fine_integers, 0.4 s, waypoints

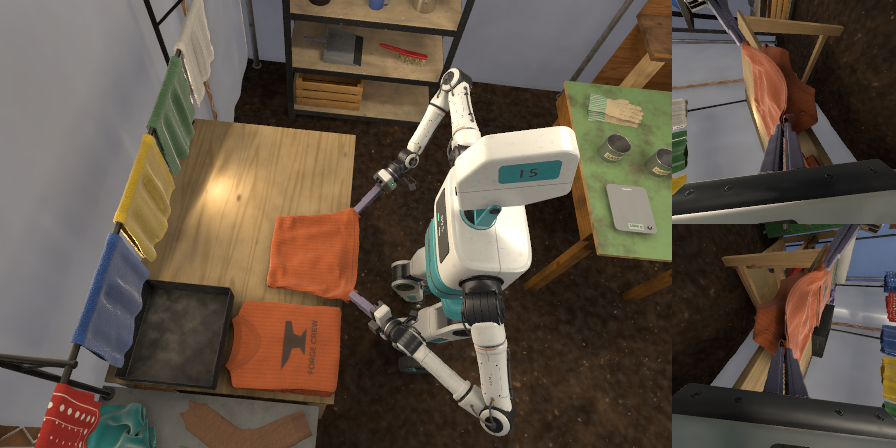R 359 -211 861, 65 62 -44, 32 30 90, 4. L 367 124 861, 62 -65 -43, -30 31 -90, 4. Base. Camera 487 595 2304, -3 -46 -89, -100 -5 6
35894,-21145,86103,9280,21700,13554,363,36727,12433,86062,-8780,21956,-13822,442,0,0,0

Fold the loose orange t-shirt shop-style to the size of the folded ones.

36062,-21258,86402,8969,22703,13010,342,36938,12428,86427,-8981,22407,-13335,414,-1,-1,3
